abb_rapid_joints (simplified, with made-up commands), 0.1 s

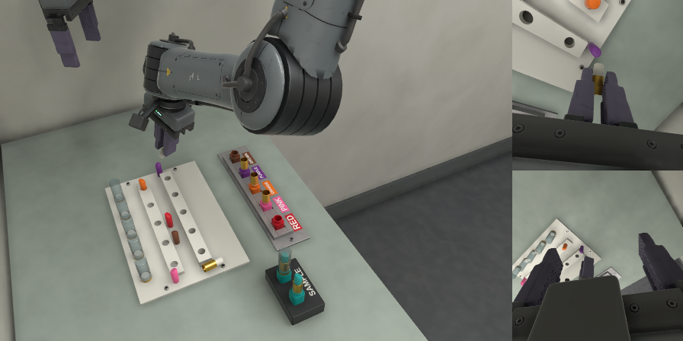R joints 28 -14 -26 69 2 -100 27, 534 22 264, 0 0 -100, 0 -100 0, 94. L joints 12 23 -54 86 -29 -58 -41, 383 80 78, 24 -9 -97, 79 -56 25, 14. Torso joints 676. Base. Camera 108 760 668, 9 -72 -69, -99 -11 -1
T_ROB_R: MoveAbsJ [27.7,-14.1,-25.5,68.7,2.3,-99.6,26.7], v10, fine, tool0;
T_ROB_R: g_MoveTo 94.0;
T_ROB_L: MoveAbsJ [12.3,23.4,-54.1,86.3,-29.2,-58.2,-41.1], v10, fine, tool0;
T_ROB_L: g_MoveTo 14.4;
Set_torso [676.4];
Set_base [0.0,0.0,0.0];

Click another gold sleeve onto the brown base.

T_ROB_R: MoveAbsJ [27.8,-14.1,-25.6,68.6,2.3,-99.5,26.7], v10, fine, tool0;
T_ROB_L: MoveAbsJ [3.4,22.9,-39.9,87.8,-44.6,-46.3,-32.5], v600, fine, tool0;
T_ROB_L: g_MoveTo 0.0;
